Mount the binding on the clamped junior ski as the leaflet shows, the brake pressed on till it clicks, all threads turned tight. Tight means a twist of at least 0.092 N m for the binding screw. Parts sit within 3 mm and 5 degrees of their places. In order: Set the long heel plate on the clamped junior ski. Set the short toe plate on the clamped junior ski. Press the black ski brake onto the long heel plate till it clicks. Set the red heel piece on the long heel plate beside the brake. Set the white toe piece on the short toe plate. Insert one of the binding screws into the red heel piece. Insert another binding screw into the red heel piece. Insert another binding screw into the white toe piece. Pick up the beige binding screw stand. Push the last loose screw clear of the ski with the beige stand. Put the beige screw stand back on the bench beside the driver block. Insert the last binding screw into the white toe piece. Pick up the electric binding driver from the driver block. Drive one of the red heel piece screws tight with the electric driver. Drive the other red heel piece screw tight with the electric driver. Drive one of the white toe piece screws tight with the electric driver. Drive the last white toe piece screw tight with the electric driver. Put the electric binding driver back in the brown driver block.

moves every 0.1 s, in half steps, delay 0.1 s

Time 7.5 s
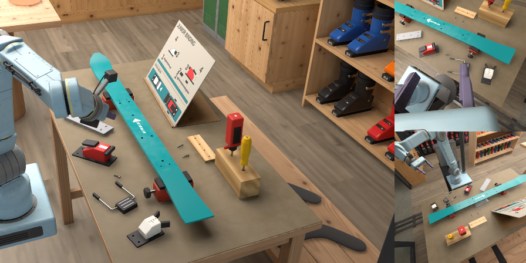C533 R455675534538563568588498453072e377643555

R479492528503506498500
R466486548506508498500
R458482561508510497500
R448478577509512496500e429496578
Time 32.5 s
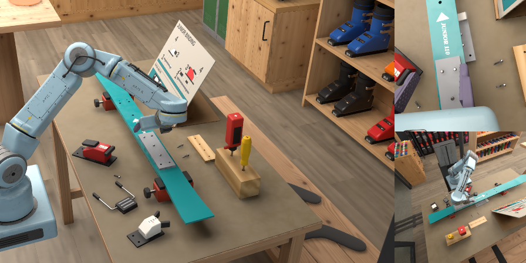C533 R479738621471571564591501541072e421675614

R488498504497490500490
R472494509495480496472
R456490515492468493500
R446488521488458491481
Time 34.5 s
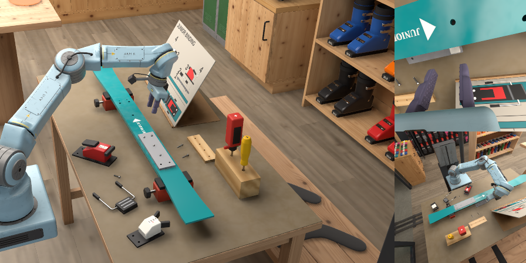C533 R469745663476596489459500591040e403698647

R503500500502500499500
hold
hold
R499518498
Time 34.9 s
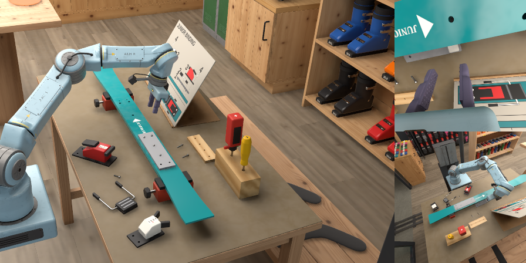C533 R470745663477597489458500591040e403698647

R499538498500498500500
R494558499
R486564495500498500500
R482556493
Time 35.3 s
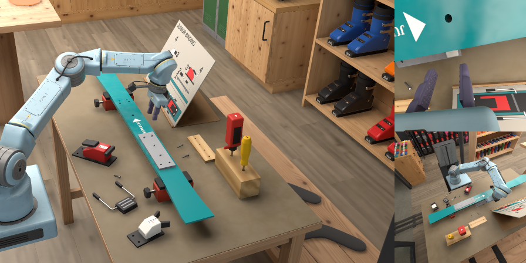C533 R468756663477597489457500590040e400704652

R483540490
R486522491
R492510493
R496506495
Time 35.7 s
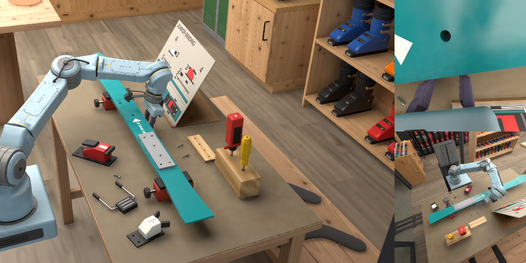C533 R465762661477597489457500590040e397708655

R500506497
hold
hold
R500500500500500500461
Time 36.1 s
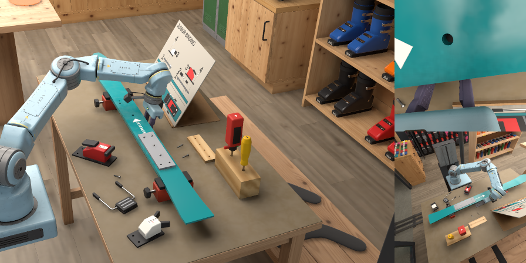C533 R465762661477597489457500590040e396708655

hold
hold
hold
hold
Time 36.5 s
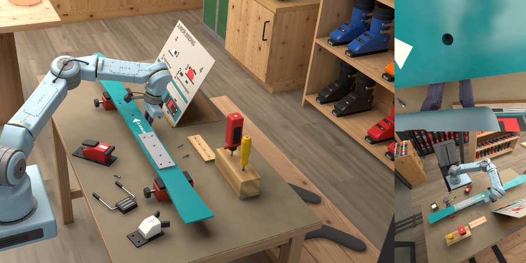C533 R465762661477597489457500590023e396708655

hold
hold
hold
R506500488
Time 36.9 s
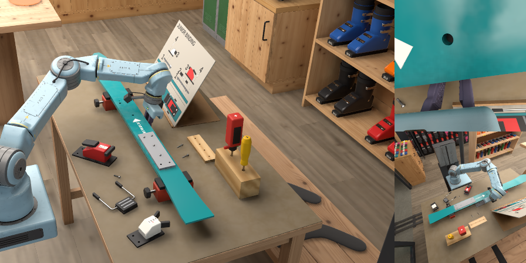C533 R465762661477597489457500590023e396708655

R512500476
R522500476
R527500490
R530500510
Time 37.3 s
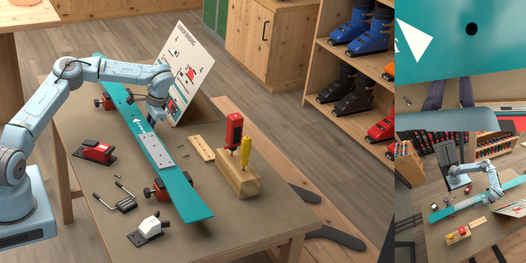C533 R470762657477597489457500590023e400709654

R529500528
R528498537
R526498538
R526500535
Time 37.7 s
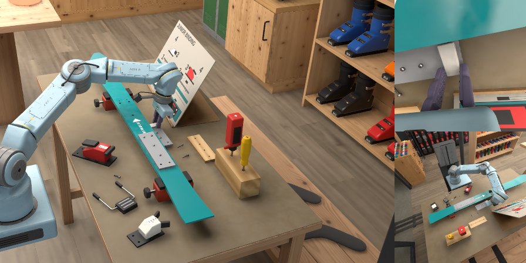C533 R476762665477597489457500590023e408710651

R526500535
R524500532
R518498527
R509500516
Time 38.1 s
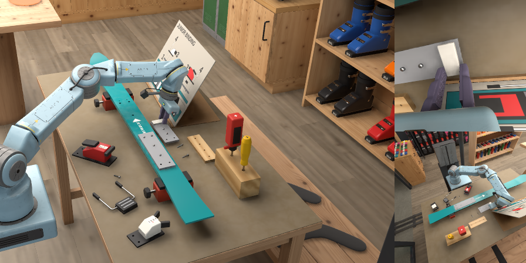C533 R480762671477597489457500590023e416712647

R504500505
hold
hold
R500500500498500501510
hold
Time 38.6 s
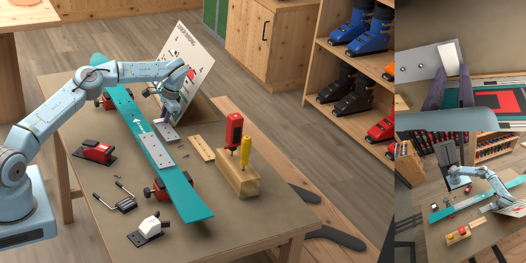C533 R481762671477597489457500590023e417713646

R500500500
hold
R498500501500500500507
R500500503
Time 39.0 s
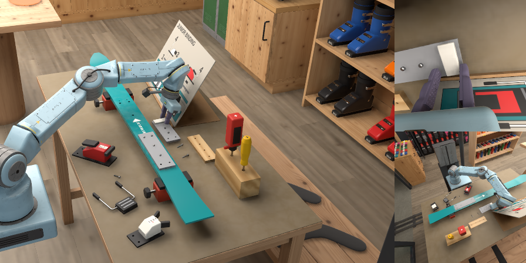C533 R481762671476596489457500590035e418713646

R498500504
hold
hold
hold
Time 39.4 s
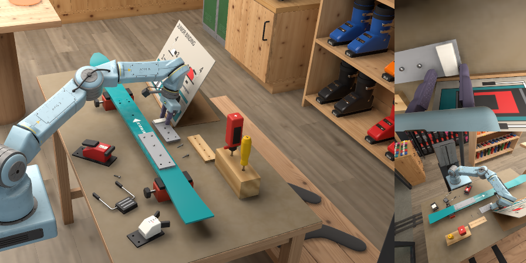C533 R481762672476596489457500590040e417713646

hold
R500492500e499488498
R500482500e499476498
R500468500e500466500
R500458500e500458500
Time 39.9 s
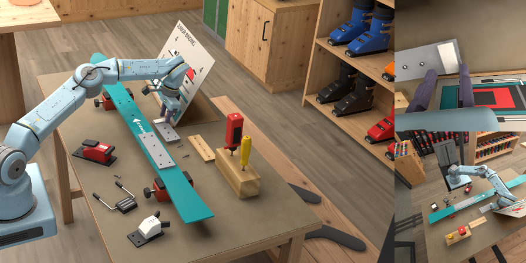C533 R481758672476596489457500590040e417708646

R500448500e500450497
R500442500e500448497
R500446500e500450497
R500454500e500454500
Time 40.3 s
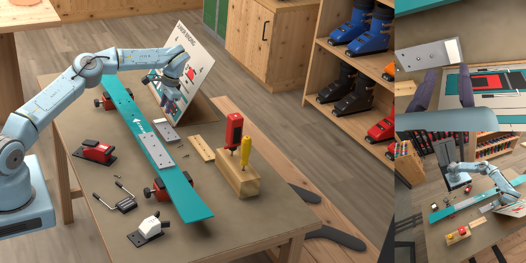C533 R480747672476596489457500590040e418697645

R500456500e500456500
R500456500e500456500
R500456500e500456500
R500456500e500456500
